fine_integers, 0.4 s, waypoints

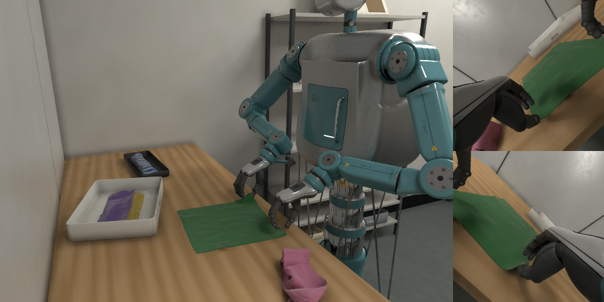R 341 -119 33, 23 2 -97, 97 4 23, 24, tips 15 28 124, 21 67 125, 4 66 125. L 342 112 33, 23 -2 -97, -97 9 -23, 23, tips 15 -28 124, 21 -66 125, 4 -66 125. Base. Camera 839 903 532, -37 -89 -29, -92 39 -2
34070,-11908,3321,20555,21540,2534,2389,1514,2768,12407,2109,6675,12492,447,6638,12510,34156,11238,3341,-20026,21996,-2574,2266,1522,-2801,12405,2111,-6553,12505,434,-6582,12517,0,0,0

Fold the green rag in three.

33084,-11939,6418,21287,21487,1699,3714,1506,2081,12403,2111,7291,12495,447,7284,12514,33183,11226,6424,-20498,22242,-1768,3632,1515,-2114,12401,2114,-7222,12504,432,-7236,12521,6,17,0
